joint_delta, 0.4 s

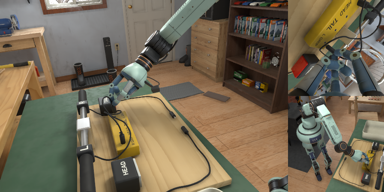R joints -2 49 77 81 39 -117, 704 187 107, 47 65 -60, 35 49 80, 12, tips 0 28 102, 7 -1 143, -7 0 143. Torso joints 288. Base. Camera 383 753 440, 32 -84 -45, -95 -31 -8

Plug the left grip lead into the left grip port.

R516521521623558386499t500500500i487499493m513499493 B500500500
